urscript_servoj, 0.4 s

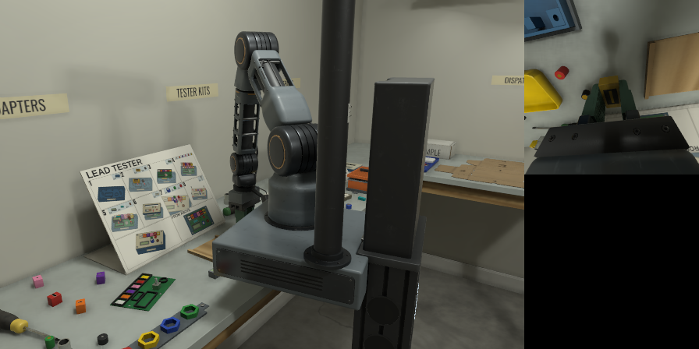R joints 40 39 131 1 11 -30, 308 -205 57, 0 0 -100, 18 98 0, 25. Torso joints 584. Base. Camera -226 821 540, 40 -87 -28, -91 -42 -1
servoj([0.6918, 0.6779, 2.2788, 0.0146, 0.1855, -0.5223])
rq_move(188)
set_torso([0.584])
set_base([0.000, 0.000, 0.0000])

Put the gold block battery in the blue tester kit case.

servoj([0.7637, 0.5794, 2.3243, 0.0123, 0.2452, -0.8925])
rq_move(255)
set_base([0.000, 0.000, 0.0004])
